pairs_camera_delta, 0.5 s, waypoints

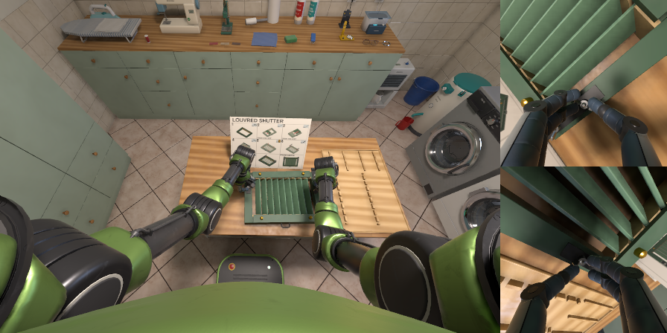R 364 98 1014, 1 23 97, -68 -71 17, 11, tips 0 -15 146, 12 14 147, -12 13 146. L -8 107 1011, 29 48 83, -70 70 -16, 11, tips 0 15 145, 12 -13 147, -12 -14 147. Base. Camera 998, 0 -49 -87

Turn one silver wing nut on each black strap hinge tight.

R: position x=+1 y=+1 z=+0 rotation rx=-0.1 ry=+11.8 rz=+20.9 grip=-1 thumb thumb_x=+0 thumb_y=+1 thumb_z=-1 index index_x=+0 index_y=+0 index_z=-1 middle middle_x=+0 middle_y=+0 middle_z=+0 | L: position x=-2 y=+0 z=+0 rotation rx=+0.3 ry=+11.7 rz=+21.2 grip=-1 thumb thumb_x=+0 thumb_y=-1 thumb_z=+0 index index_x=+0 index_y=+0 index_z=+0 middle middle_x=+0 middle_y=+1 middle_z=+0 | base forward=+0 left=+0 turn_left=+0.0
